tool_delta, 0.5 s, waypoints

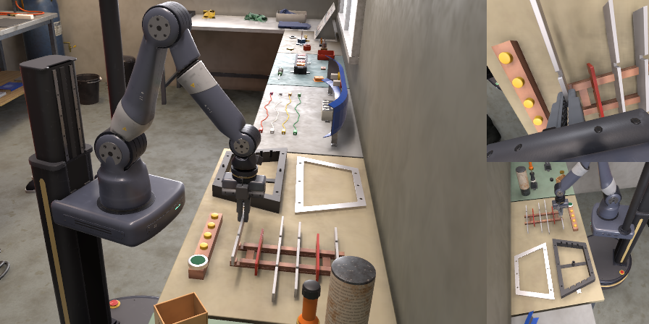R 12 704 1133, -1 100 -1, 99 0 -14, 5. Camera 1579, 1 43 90, 100 -2 0

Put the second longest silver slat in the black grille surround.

R692497492500502500495
